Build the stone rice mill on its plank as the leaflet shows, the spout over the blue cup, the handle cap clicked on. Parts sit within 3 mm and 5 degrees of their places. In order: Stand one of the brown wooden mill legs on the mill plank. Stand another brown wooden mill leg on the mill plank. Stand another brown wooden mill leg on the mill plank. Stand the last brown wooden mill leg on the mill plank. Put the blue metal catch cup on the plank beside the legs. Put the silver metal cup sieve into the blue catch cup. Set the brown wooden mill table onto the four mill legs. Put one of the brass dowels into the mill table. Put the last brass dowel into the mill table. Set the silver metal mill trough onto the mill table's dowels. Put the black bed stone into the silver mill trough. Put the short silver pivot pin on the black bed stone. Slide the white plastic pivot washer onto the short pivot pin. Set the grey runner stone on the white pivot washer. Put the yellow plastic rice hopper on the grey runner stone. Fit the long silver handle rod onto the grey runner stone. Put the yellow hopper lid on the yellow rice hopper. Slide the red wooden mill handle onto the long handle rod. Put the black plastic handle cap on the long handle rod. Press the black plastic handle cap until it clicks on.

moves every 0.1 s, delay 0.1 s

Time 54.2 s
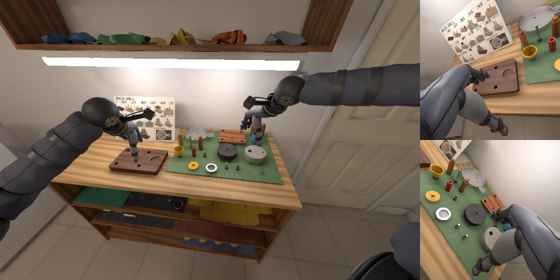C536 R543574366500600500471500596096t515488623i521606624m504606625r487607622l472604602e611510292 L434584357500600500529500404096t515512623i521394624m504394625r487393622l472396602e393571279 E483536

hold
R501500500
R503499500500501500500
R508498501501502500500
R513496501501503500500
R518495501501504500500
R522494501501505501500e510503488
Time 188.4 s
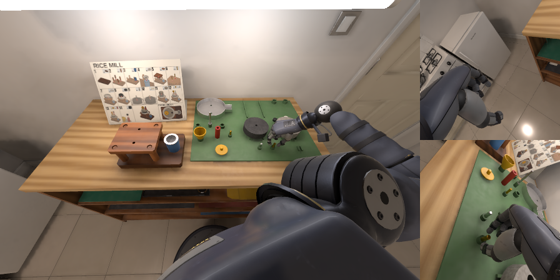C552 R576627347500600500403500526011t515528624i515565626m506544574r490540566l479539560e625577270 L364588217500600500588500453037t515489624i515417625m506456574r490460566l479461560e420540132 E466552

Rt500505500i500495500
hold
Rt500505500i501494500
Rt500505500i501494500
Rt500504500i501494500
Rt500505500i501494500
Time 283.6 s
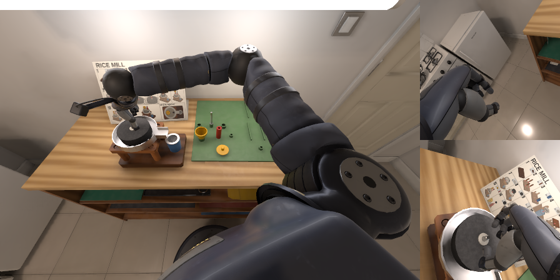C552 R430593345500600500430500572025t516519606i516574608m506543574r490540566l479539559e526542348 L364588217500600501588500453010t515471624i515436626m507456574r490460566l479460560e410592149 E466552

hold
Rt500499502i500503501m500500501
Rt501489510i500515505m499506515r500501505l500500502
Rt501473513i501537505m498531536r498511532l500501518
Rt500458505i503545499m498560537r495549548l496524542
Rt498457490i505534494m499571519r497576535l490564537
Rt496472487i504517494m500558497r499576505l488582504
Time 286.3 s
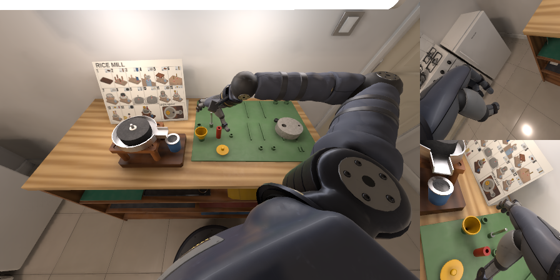C552 R514601358500600500430500572096t515465608i521628609m504629610r488629606l471621588e610551322 L364588217500600501588500453010t515471624i515436626m507456574r490460566l479460560e410592149 E466552

R555506509
R555506509e528505452
R555506509e523506455
R555505509e518508457
R556506508
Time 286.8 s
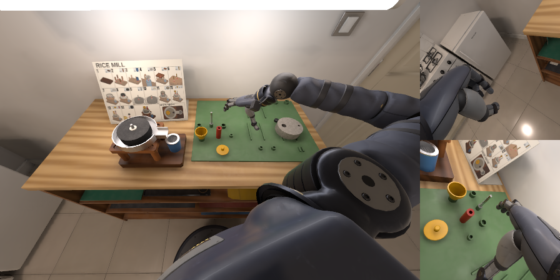C552 R541604362500600500430500572096t515465608i521628609m504629610r488629606l471621588e625554297 L364588217500600501588500453010t515471624i515436626m507456574r490460566l479460560e410592149 E466552

R555505509
R555506509
R555505509e505506475
R556505509e503508480
R556506509e502508484
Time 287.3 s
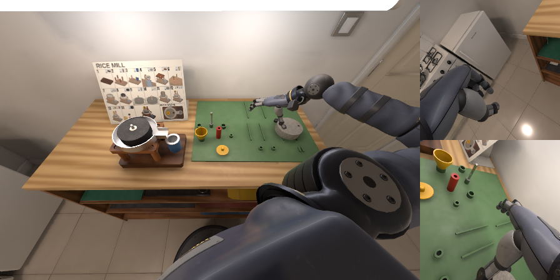C552 R571607367499600500430500572096t515465608i521628609m504629610r488629606l471621588e628557281 L364589217501600501588500453010t515471624i515436626m507456574r490460566l479460560e410592149 E466552

R555506508
R553509508
R550514508
R538519506
R523521504
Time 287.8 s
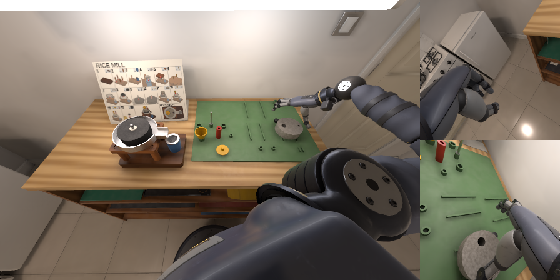C552 R599612371499600500430500572096t515465608i521628609m504629610r488629606l471621588e629560278 L364588217500600501588500453010t515471624i515436626m507456574r490460566l479460560e410592149 E466552

R510516502
hold
hold
hold
R500500500
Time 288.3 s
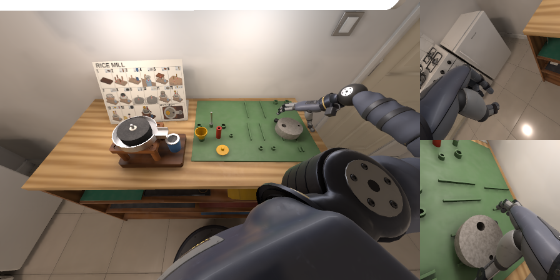C552 R603618372500600500430500572096t515465608i521628609m504629610r488629606l471621588e629560279 L364588217500600501588500453010t515471624i515436626m507456574r490460566l479460560e410592149 E466552

hold
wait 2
R499509501499499500500
R498517501
R499520501
R500518500e499507501
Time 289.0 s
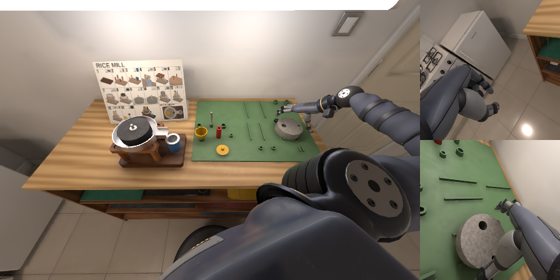C552 R602624372500600499430501571096t515465608i521628609m504629610r488629606l471621588e628561280 L364588217500600501588500453010t515471624i515436626m507456574r490460566l479460560e410592149 E466552

R500514499
R500510499
R500506499
R500502500
hold
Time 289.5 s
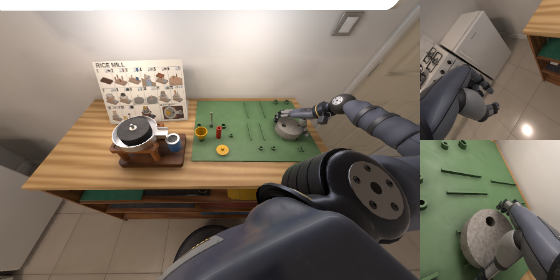C552 R602628372500600499430501571096t515465608i521628609m504629610r488629606l471621588e628563280 L364588217500600501588500453010t515471624i515436626m507456574r490460566l479460560e410592149 E466552

hold
Rt500505505i500495504m500495504r500496504l501495506
hold
Rt500505504i500495504m500495504r500495504l501495505
Rt501503502i500496504m500495504r500495504l500496504
Rt500502501i500496504m500495504r500495504l500496504
